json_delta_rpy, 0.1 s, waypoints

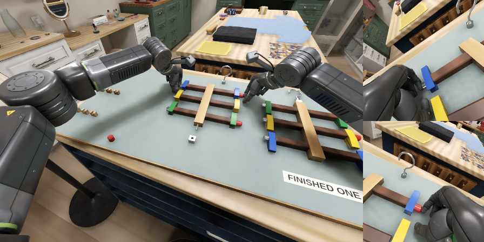R 656 -163 32, 5 29 -95, 98 -19 -1, 11, tips 15 29 124, 15 67 126, 6 43 74, -10 40 66, -22 39 59. L 706 113 16, -1 -5 -100, -99 15 0, 8, tips 18 -31 107, 17 -65 108, 7 -44 74, -10 -40 66, -22 -39 59. Base. Camera 159 12 390, 69 11 -72, 14 -99 -2

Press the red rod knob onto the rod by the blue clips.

{"right": {"position": {"x": 0.0, "y": 15.6, "z": 0.9}, "rotation": {"roll": 0.2, "pitch": -0.3, "yaw": 1.1}, "grip": 0.11, "thumb": {"thumb_x": 0.1, "thumb_y": 0.0, "thumb_z": 0.0}, "index": {"index_x": 0.6, "index_y": -2.3, "index_z": -0.1}, "middle": {"middle_x": 0.8, "middle_y": -0.7, "middle_z": -0.6}, "ring": {"ring_x": -0.1, "ring_y": -0.3, "ring_z": 0.2}, "little": {"little_x": 0.6, "little_y": -0.3, "little_z": 0.1}}, "left": {"position": {"x": -4.0, "y": -15.2, "z": -0.2}, "rotation": {"roll": -0.4, "pitch": -0.3, "yaw": -1.5}, "grip": 0.07, "thumb": {"thumb_x": 0.0, "thumb_y": -0.1, "thumb_z": 0.0}, "index": {"index_x": 0.9, "index_y": 1.6, "index_z": -0.7}, "middle": {"middle_x": 0.0, "middle_y": -0.3, "middle_z": -0.3}, "ring": {"ring_x": -0.1, "ring_y": -0.5, "ring_z": -1.6}, "little": {"little_x": 0.1, "little_y": -1.0, "little_z": -0.3}}, "base": {"forward": 0.1, "left": -0.1, "turn_left": 0.0}}
